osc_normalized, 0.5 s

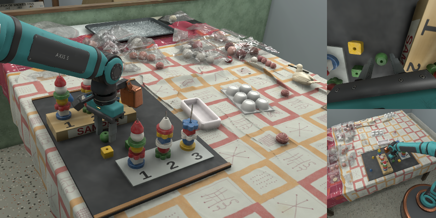R 479 340 33, 0 0 -100, -54 84 0, 46. Camera 337 -487 636, 31 80 -52, 94 -33 7

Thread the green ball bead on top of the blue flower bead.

[0.001, -0.003, -0.013, 0.010, -0.004, 0.000, 0.53]
